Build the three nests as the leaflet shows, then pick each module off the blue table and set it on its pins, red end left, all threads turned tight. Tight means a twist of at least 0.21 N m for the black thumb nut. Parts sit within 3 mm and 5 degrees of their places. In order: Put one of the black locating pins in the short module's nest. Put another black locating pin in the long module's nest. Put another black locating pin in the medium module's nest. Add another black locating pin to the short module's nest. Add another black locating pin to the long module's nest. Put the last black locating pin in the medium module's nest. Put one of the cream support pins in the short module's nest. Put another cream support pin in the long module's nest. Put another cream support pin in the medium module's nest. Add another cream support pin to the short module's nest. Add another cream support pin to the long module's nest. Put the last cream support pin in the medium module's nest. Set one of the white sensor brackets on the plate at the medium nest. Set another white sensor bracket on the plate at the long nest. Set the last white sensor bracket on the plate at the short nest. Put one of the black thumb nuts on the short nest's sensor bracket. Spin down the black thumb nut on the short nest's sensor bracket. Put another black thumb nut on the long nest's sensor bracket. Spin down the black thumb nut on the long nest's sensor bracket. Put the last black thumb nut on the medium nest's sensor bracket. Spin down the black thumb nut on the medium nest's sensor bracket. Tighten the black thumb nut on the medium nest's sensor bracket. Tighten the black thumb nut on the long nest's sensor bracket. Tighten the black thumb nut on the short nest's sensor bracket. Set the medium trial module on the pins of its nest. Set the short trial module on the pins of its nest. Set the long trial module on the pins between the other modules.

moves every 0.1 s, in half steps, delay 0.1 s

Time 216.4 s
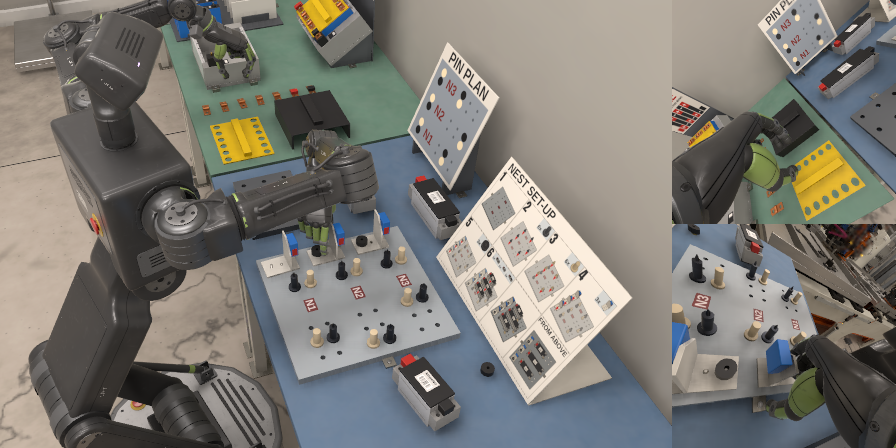C543 R493784542505600499483500401042t515507624i517584626m506544574r490540566l478539560e509704504 L435736647500600500403500474034t515477624i524428625m506429625r490460566l479461559e340706628

R462498530
R486498542i497495500
R512498545i498490501
R536498525i501486502
R550498495i503485502
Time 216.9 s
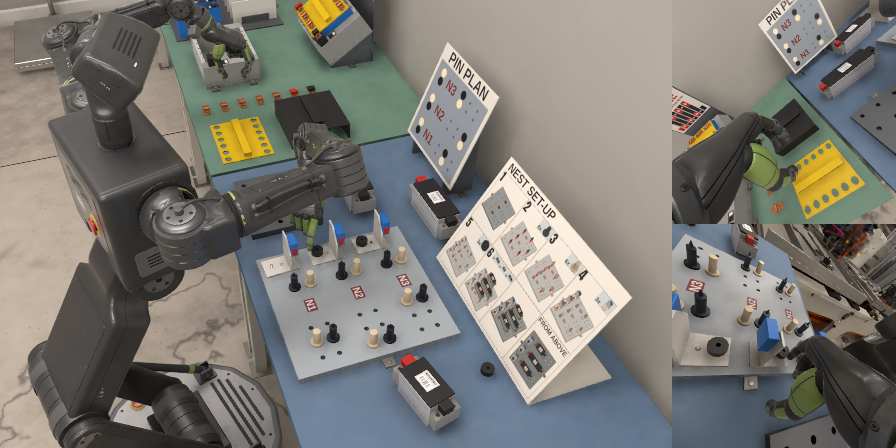C543 R488784550504600499482499402046t515507624i511593624m506544574r490540566l478539560e506706510 L434736648501600500403500474034t515477624i524428625m506429625r490460566l479461559e340706628

R541500462i503491501
R511500448i502500500
R482498458i501504500
R461498483i500506500
R457498510
